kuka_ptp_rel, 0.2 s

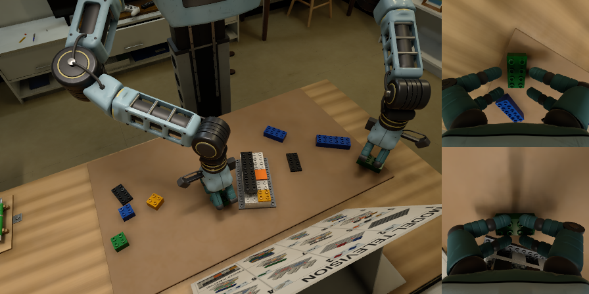R joints 59 37 -84 85 -114 75 46, 486 -174 19, 0 0 -100, -100 -6 0, 10, tips 19 -13 109, 19 13 109, -19 13 109, -19 -13 109. L joints 73 34 -97 62 -95 68 -32, 563 256 36, 0 0 -100, 49 -87 0, 35, tips 19 26 110, 19 -26 110, -19 -26 110, -19 26 110. Torso joints 740. Base. Camera 879 -294 682, -62 22 -75, 39 92 -5

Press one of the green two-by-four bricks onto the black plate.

R: PTP_REL {A1 -0.36, A2 1.27, A3 -0.10, A4 1.68, A5 -0.26, A6 -0.15, A7 0.51}
R: GRIP(11.7)
L: PTP_REL {A1 0.02, A2 0.03, A3 -0.01, A4 0.09, A5 -0.02, A6 0.01, A7 0.06}
L: GRIP(35.3)
